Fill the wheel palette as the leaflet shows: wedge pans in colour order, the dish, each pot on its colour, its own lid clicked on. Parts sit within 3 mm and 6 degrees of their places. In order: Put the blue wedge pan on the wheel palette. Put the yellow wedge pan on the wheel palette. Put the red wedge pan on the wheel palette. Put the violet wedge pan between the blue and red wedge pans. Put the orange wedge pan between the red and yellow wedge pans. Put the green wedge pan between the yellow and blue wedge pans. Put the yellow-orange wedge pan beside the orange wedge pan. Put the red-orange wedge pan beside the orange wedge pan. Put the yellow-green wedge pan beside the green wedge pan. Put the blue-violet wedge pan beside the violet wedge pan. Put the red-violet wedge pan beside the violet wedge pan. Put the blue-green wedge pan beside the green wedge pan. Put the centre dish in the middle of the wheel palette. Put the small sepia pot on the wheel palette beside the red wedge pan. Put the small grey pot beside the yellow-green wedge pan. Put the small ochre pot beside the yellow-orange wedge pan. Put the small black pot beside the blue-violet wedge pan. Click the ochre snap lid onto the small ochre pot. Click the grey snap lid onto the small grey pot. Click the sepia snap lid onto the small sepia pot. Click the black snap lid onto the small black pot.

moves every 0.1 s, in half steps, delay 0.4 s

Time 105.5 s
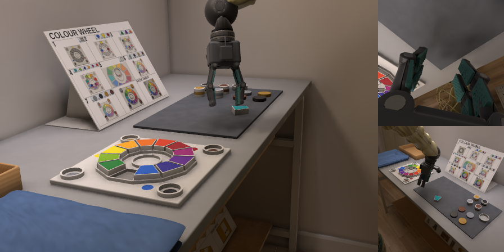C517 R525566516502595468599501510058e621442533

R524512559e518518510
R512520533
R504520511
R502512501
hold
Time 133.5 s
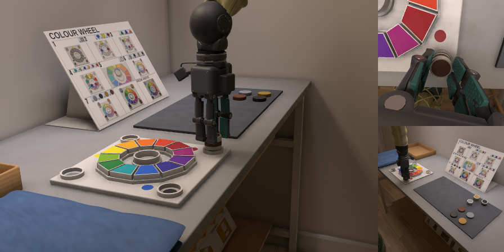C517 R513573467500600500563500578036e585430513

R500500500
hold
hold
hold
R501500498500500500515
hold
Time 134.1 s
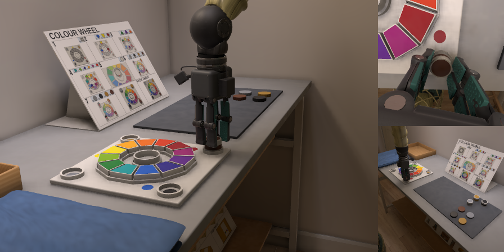C517 R513575468500600500563500578036e584431513

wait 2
R499488502
R499470502e522494508
R500462518
R505466548
R508476582e566514539
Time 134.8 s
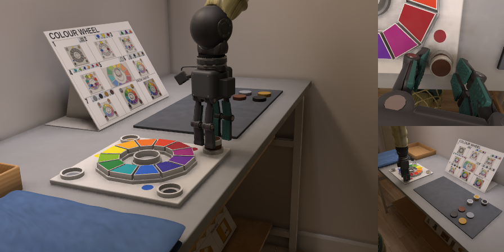C517 R513575467500600500563500578051e584431513

R509484609e576526549
R511492625e575534551
R510496630e570536547
R510498630e562536541
R510500630e556536536
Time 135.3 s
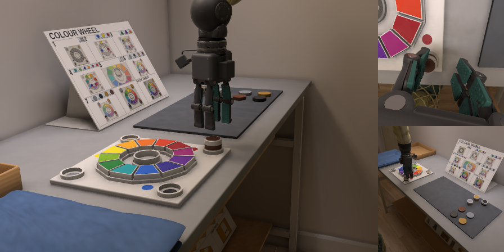C517 R514566481500600499563500578051e600433522

R510500630e550536531
R510500630e542536527
R510500630503498500500e537534525
R510500630e531534523
R510500630e522534521
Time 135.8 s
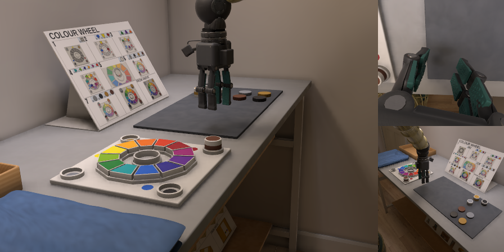C517 R517565513500600499563501578051e615441532

R510500630e516534518
R508498631e509534518
R508500629e500534516
R508500626e493532515
R507502617e487530513
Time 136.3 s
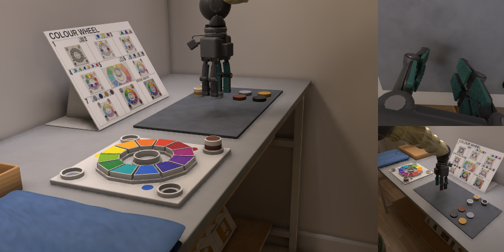C517 R520566549500600499562501578051e626451539

R506504603e483528512
R503506585e482526509
R501512558
R500518528
R498516509
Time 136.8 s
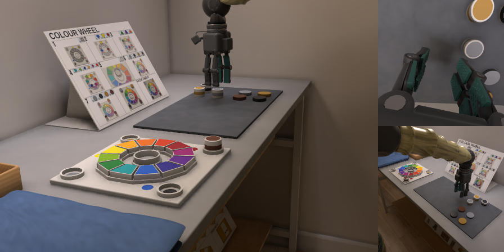C517 R523566586500600499562501578051e625463544

hold
R498500499
hold
hold
R500510500
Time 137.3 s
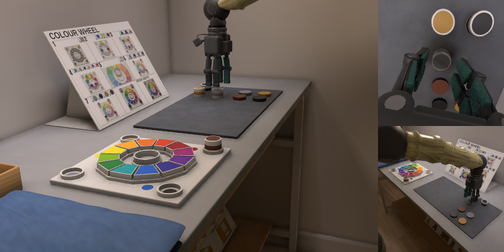C517 R524570597500600500562500578051e622466545

R500520500
R498524499
R498522499
R498512499
hold
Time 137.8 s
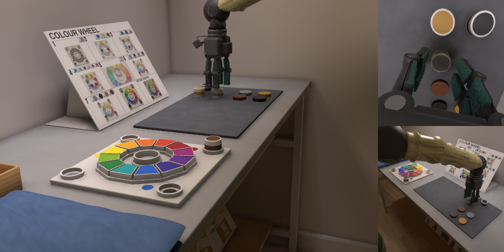C517 R524572597501600500562500578051e621467546

hold
R501498498
hold
hold
R498500499499500502481
hold
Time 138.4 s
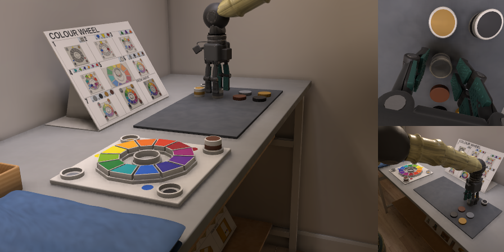C517 R524575597500600500562500578051e620468546

hold
hold
R500486497
R500466497500500500495e511488496
R493450484e511480493
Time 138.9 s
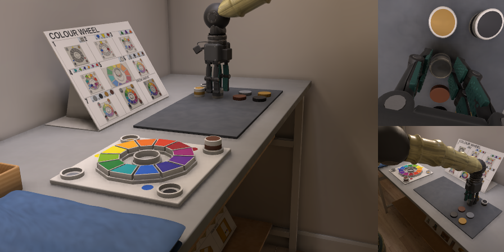C517 R524576598500600499562501578036e621469546

R479444459e505470488
R463450431e494464485
R453466407e481462482
R446480393e470464480
R444490389500500500500e464468481
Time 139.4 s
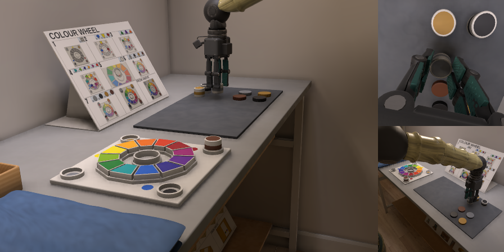C517 R523568595499600499562501578036e623464545

R442496388e457470480
R441498386e451472478
R441498386e447474477
R444500386e444476474
R442500388e439476470
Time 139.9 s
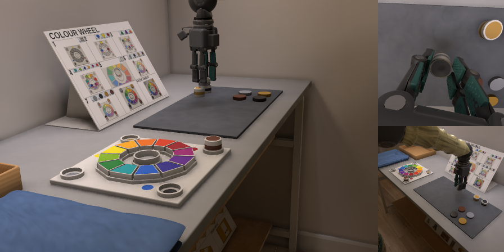C517 R509562569500600500562500578036e614454539

R442498388e436478468
R442498388e434480467
R442498388e432482462
R444500389e431484458
R442500388e429486457
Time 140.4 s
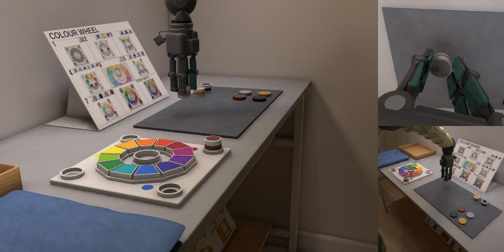C517 R493562538500600500562500578036e597447531

R442498388e427488453
R442498388e427490450
R442500388e427492447
R441498389e429494444
R443498390e429498442
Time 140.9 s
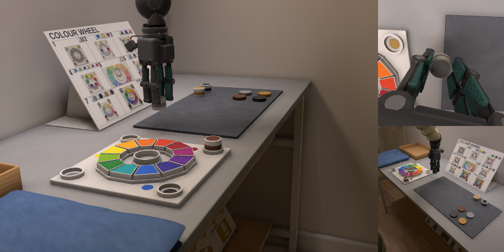C517 R478562510500600500562500578036e582443522

R444500389e430500440
R444502389e430504437
R441500389e431506433
R446504393e435510434
R448510400e438516436
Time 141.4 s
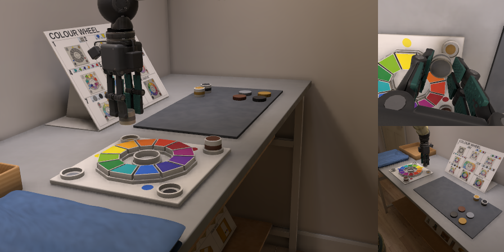C517 R462561480500600500562500578036e562441506

R456518415e445520444
R465524432e456520456
R479528457e466520472
R489526478e480516486
R497520495e490512497
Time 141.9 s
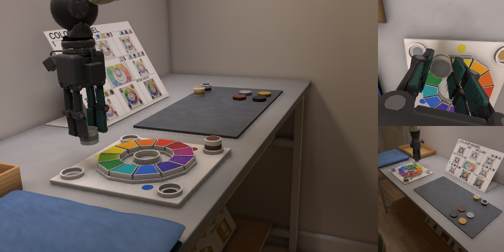C517 R446563447500600500562500578036e540444485

R500516500e494510501
R500508500
hold
hold
hold
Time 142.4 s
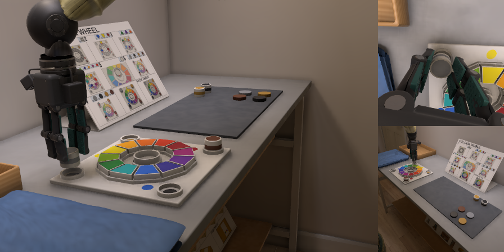C517 R442569439499600500562501578036e535448481

hold
hold
R502500501
hold
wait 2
R500502500
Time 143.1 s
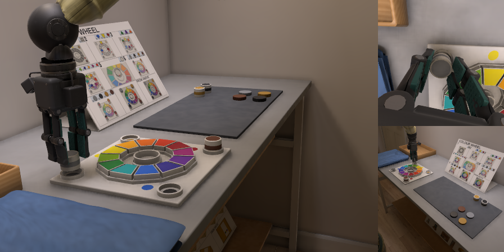C517 R442571439499600500562501578036e535448481

R500506500501500498500
R502508501
R500508500
R501508498
R501508498
R500508500
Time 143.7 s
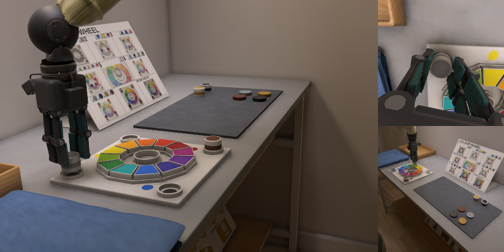C517 R442572440500600500562500578036e534449480

R500508500
R500506500
hold
hold
R500500500500500500515
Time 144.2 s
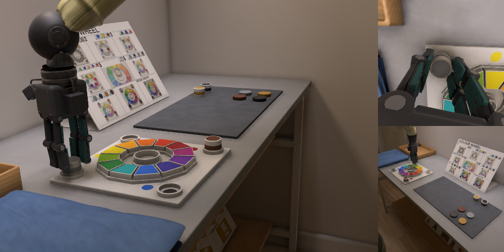C517 R442574440500600500562500578036e533450480

hold
hold
hold
R501496498
R502480501
R503464505
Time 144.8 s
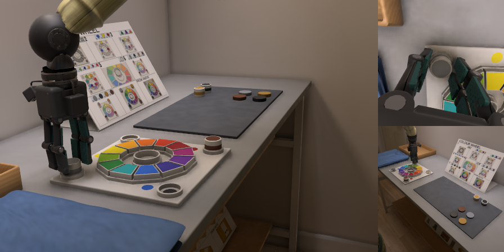C517 R442575440500600500562500578050e533450480

R513460529e527480524
R523470557e537484543
R533480586500498500500e548486558
R541488604500496500500e558490568
R546492611500496500500e562496572
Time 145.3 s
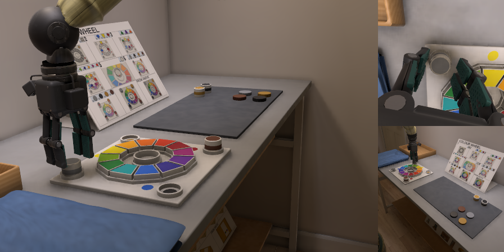C517 R442570441500600500562500578051e537447482

R548496615500494500500e562500569
R547500616501494498500e562502566
R547500613501494498500e562506564
R547500613500494500500e563508562
R544498614500494500500e563510559
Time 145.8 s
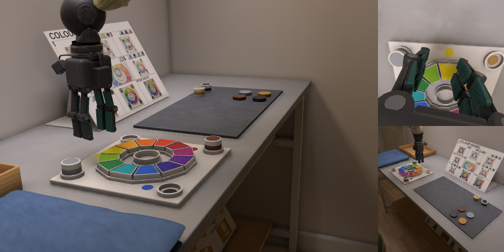C517 R453565467499600500560500580051e552444500

R545498615501494498500e561514555
R545500615501494498500e562516551
R545500612500494500500e561516548
R545498612500494500500e561518545
R545498612503494500500e558522543
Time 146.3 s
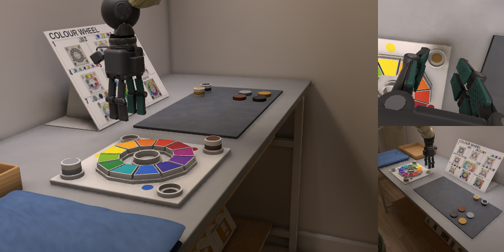C517 R464565495499600500555501583051e566446515

R545500615503494500500e556522539
R545500615500496500500e553522536
R547500613500496500500e550524534
R545500612501494498500e548526529
R545498612503494500500e544528528
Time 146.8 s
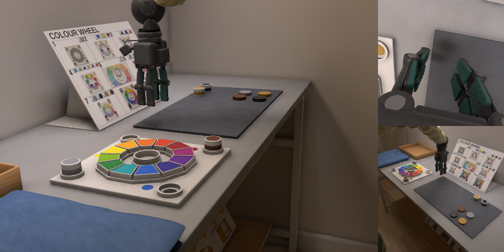C517 R477565527500600500550500586051e584452528

R545498615503494500500e541528526
R547500613500494500500e533528522
R545502612500494500500e530530520
R543500611503494500500e526532519
R543500605503496500500e517530517
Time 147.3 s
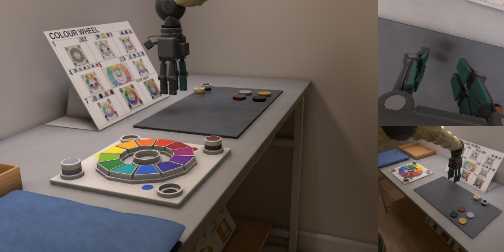C517 R490565559500600500546500589051e598459538

R538502596e510528513
R532506581501498498500e504528511
R523510563
R512516536
R504518511502500501500
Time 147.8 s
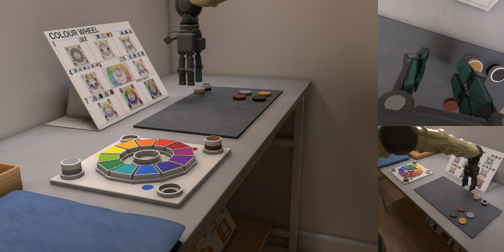C517 R502566590500600500541500591051e606468543

R500512500
hold
hold
hold
hold
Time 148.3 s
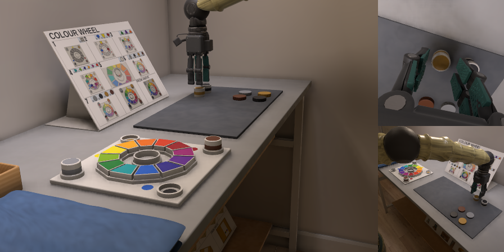C517 R508570604500600500540500592051e606474545

R500498497
R498498496
hold
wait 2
R501508498
R503520500
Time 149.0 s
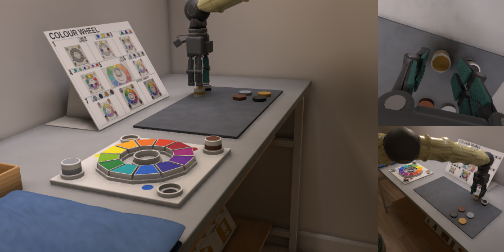C517 R508570604500600500540500592051e606474545

R503524500
R501522498
R501514498
hold
hold
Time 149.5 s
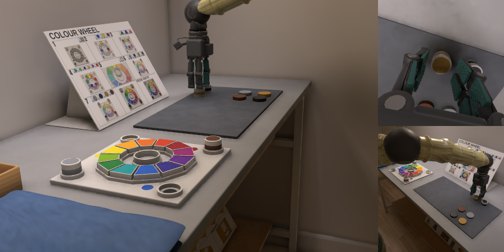C517 R508573604500600500540500592051e606474546

hold
R500498497500500500481
hold
hold
hold
R498486499
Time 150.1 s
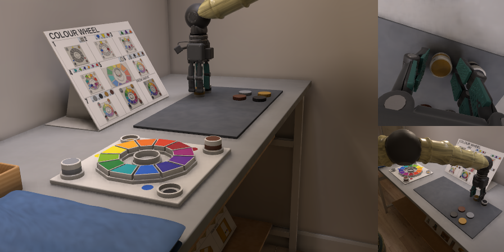C517 R508576604500600500540500592051e605476546

R498466499
R494450482
R484444456e509468492
R472450427501500498500e505464488
R461464403e496460483
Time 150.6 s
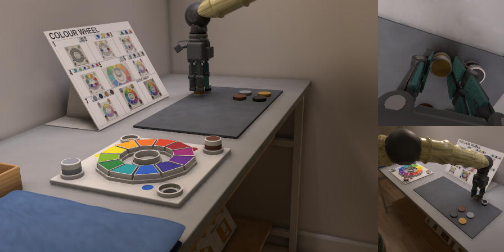C517 R508574604500600500540500592035e605475546

R457480389e488462483
R454490382e481466482
R454494379e474468481
R454498379e468472479
R454498382e462474477
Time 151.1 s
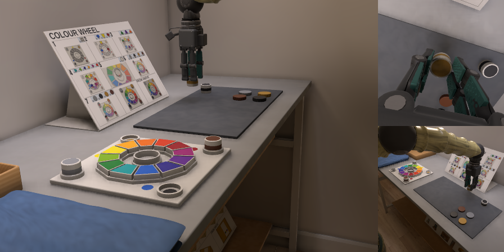C517 R500562584500600501540499592035e606464542

R454500382e458476476
R453500381e453474472
R454500382e450476469
R453498381e447478467
R453498381e444480464
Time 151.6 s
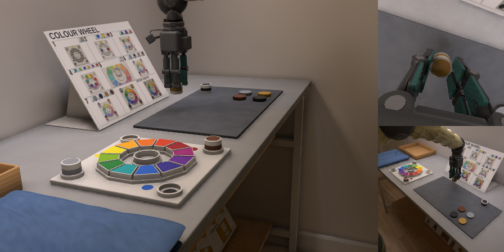C517 R488561551500600501540499592035e597455535

R454498382e441480462
R454500382e441482459
R456504386e439486458
R458510393e439492458
R464516408e445498463
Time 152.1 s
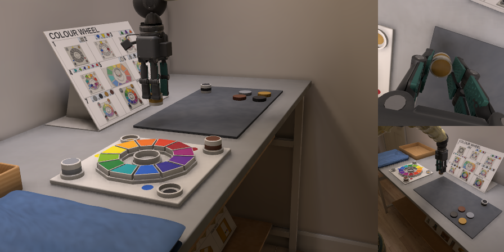C517 R475561519500600501540499592035e582449526

R472524427e452506471
R483526452
R491526477
R498522493
R500516497
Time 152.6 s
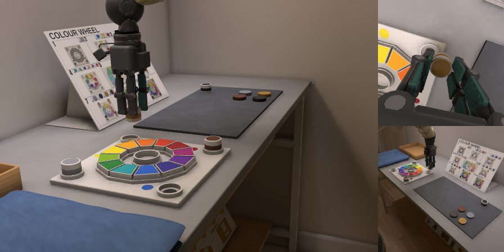C517 R465564494500600501540499592035e568447516

R500508500
hold
hold
hold
hold
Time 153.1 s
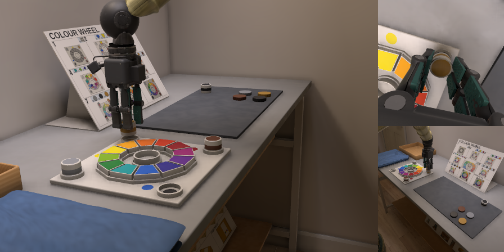C517 R463570489500600500540500592035e562449513

hold
R502500501
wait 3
R501502498
R503506497498500499500
R503508497
R500508500
R500508500
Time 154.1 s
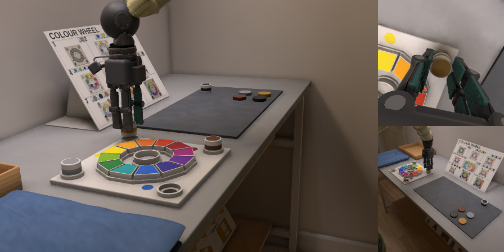C517 R463570489500600500540500592035e562449513

R500510500
R501510498
R501510498
R500506500
R500502500
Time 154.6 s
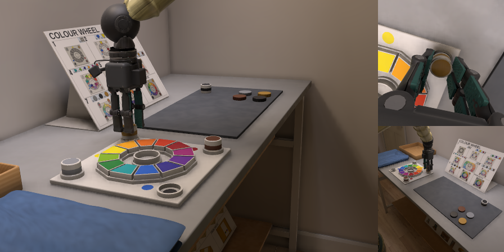C517 R464573489500600499540500592035e562450514

hold
hold
R500502500500500500515
hold
hold
hold
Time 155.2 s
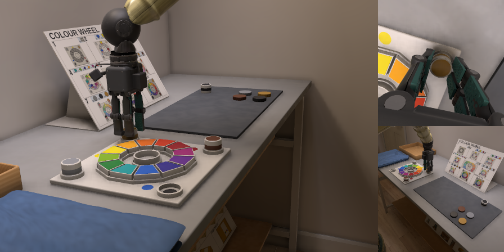C517 R464575489500600500540500592035e561451514

R501488498e505498504
R500470500e512490502
R507460516501500498500e522484505
R517464542e534488518
R528474573500498500500e550496534
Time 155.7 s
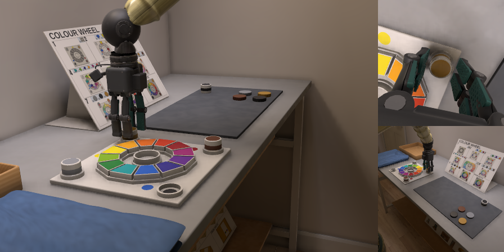C517 R464575489500600500540500592051e562451514

R538486599500496500500e561508545
R544492614500494500500e567514550
R544494617500492500500e566518549
R545496615500492500500e564520545
R546500618500492500500e561522540
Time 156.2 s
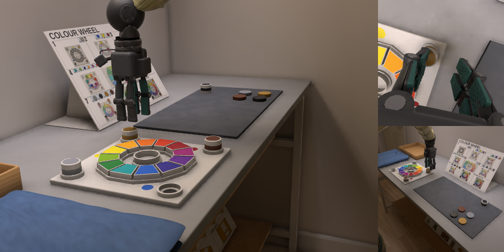C517 R468567501501600500539500592051e573449521

R546500618502492501500e558524537
R544498617503492500500e554526535
R545498615501492498500e550526531
R545500615501492498500e547526528
R544500617502494501500e544528526
